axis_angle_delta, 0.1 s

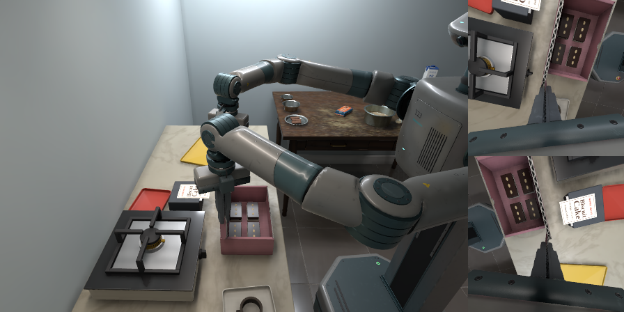R 718 -151 190, 1 0 -100, 88 -47 1, 2. L 750 150 191, 1 0 -100, -96 -27 -1, 2. Base. Camera 754 683 740, -5 -83 -55, -100 7 -1

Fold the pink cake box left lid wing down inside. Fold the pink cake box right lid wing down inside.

right position: -0.8 0.5 0.0; rotation: 0.00 0.00 -1.00 12.5; gripper: 0.3
left position: -0.9 -0.4 0.0; rotation: -0.01 0.02 1.00 12.5; gripper: 0.3
base: 0.0 0.0 0.0
